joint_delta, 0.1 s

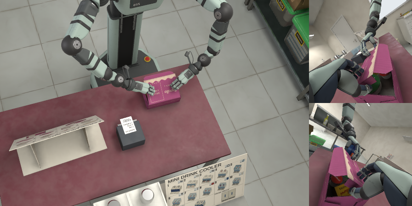R joints 84 45 48 100 -12 -8 -86, 462 -70 93, -5 47 -88, 61 72 35, 35, tips 13 15 105, 18 62 105, 4 62 106, -11 63 102. L joints 98 22 9 91 -49 -7 -66, 469 76 92, -9 -47 -88, -55 76 -35, 36, tips 13 -15 104, 18 -64 106, 4 -63 105, -11 -62 102. Torso joints 817. Base. Camera 1289 -553 1876, -37 24 -90, 35 93 11

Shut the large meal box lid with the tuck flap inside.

R500499501499501499502497t500503499m500500500r500500500 L501500500499501497503499t500500501i500499499m500497500r500497500 B500500500
